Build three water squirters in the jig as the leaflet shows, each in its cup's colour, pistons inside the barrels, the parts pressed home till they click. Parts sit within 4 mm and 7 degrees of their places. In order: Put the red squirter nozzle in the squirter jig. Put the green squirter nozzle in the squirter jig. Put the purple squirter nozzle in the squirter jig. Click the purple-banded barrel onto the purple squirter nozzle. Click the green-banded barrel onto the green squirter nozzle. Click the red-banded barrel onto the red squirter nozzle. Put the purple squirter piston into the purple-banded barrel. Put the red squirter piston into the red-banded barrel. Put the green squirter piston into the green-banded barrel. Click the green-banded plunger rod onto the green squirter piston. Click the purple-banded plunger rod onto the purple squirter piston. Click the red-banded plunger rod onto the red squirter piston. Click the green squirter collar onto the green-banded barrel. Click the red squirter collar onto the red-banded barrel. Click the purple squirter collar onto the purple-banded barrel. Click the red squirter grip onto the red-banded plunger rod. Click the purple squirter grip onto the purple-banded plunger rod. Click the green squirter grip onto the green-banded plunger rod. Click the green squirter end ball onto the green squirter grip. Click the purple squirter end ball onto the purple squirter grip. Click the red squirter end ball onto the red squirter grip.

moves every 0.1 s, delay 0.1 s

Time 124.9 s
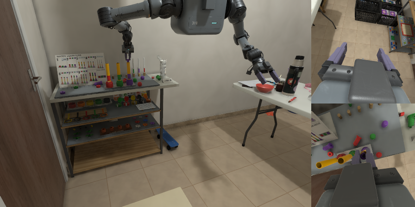C524 R440564631488588547597500525020e430487528 L673578497523562425404500471094e674522625

hold
hold
hold
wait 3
R500504500501500500500
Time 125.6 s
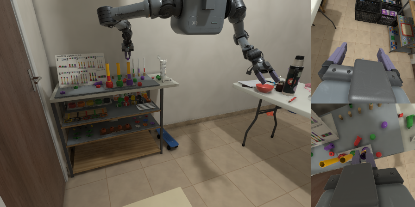C524 R440562631488588547597500525020e430486528 L673578497523562425404500471094e674522625

R500508500502500501500
R500510500502500501500
R500510500
R500510500
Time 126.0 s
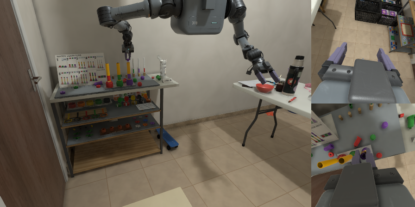C524 R440565631487587548597501525020e430487528 L673578497523562425404500471094e674522625

R500508500
R501507499
hold
hold
